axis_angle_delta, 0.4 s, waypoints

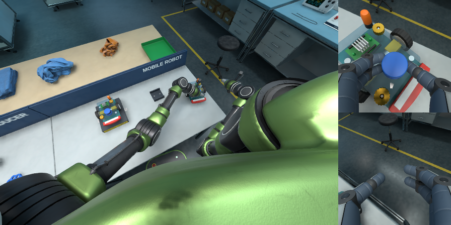R 445 -585 1032, 58 -58 -58, -71 -71 0, 32, tips 0 -25 146, 12 24 146, -12 24 147. L 502 -397 931, 33 -59 -74, -86 -51 2, 32, tips 0 24 144, 12 -23 146, -12 -26 146. Base. Camera 91 -23 1634, 41 -14 -90, -33 -94 0

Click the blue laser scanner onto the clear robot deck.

right position: 0.0 0.0 0.0; gripper: 3.1; thumb: 0.0 0.0 0.0; index: 0.0 0.0 0.0; middle: 0.0 0.0 0.0
left position: 0.0 0.0 -1.5; rotation: 0.71 0.70 -0.08 0.3; gripper: 1.7; thumb: 0.0 -3.2 -1.5; index: 0.0 2.8 -1.2; middle: 0.0 2.9 -1.1
base: 0.0 0.0 0.0
